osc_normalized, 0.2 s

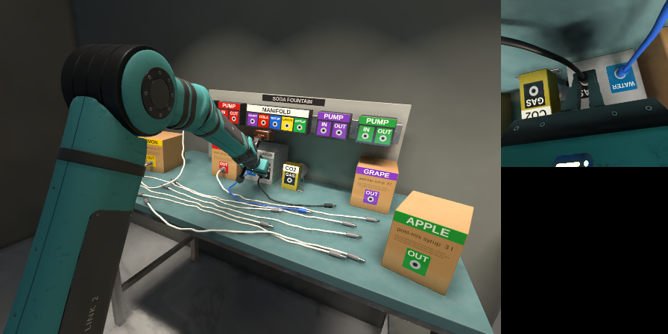R 995 -55 837, 76 -15 -63, 19 98 0, 13. Base. Camera 8 -289 1198, 91 27 -31, 30 -95 6

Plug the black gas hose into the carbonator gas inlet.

[0.055, -0.015, 0.002, -0.008, -0.022, -0.001, 0.99, 0.000, 0.000, 0.000]
